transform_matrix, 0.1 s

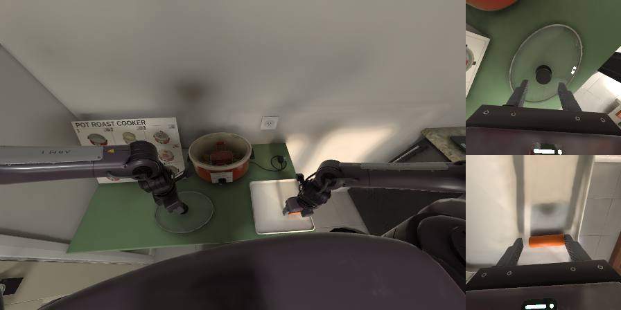R 261 -313 23, 0 0 -100, -4 -100 0, 78. L 366 150 105, 0 0 -100, -93 -36 0, 56. Base. Head -12 54. Camera 126 -17 695, 57 -12 -81, -21 -98 0
right matrix: 0.999 -0.040 -0.004 0.261 -0.040 -0.999 -0.004 -0.313 -0.004 0.004 -1.000 0.023; gripper: 0.078
left matrix: 0.362 -0.932 0.001 0.366 -0.932 -0.362 -0.001 0.150 0.001 0.000 -1.000 0.105; gripper: 0.056
base: 0.000 0.000 0.000
head: -0.208 0.941

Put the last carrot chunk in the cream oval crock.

right matrix: 0.999 -0.040 -0.003 0.261 -0.040 -0.999 -0.004 -0.313 -0.003 0.004 -1.000 0.023; gripper: 0.057
head: -0.206 0.940
